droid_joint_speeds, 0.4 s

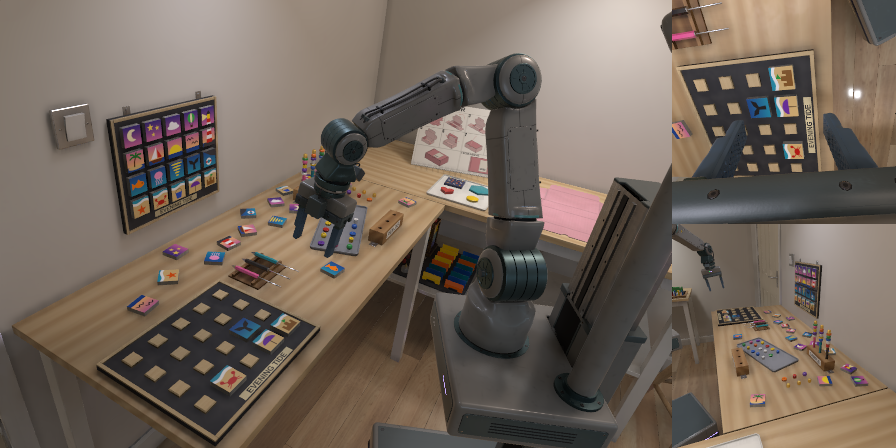R joints -103 -23 -87 117 -31 57 148, 474 7 1050, 18 0 -98, -87 46 -16, 70. Torso joints 479. Base. Camera 408 804 1536, 3 -88 -48, -99 -8 9

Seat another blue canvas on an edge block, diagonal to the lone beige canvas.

[0.60, 0.22, 0.38, -0.01, 0.13, -0.08, -0.26, 0.36, 0.000, 0.000, 0.000, 0.000]
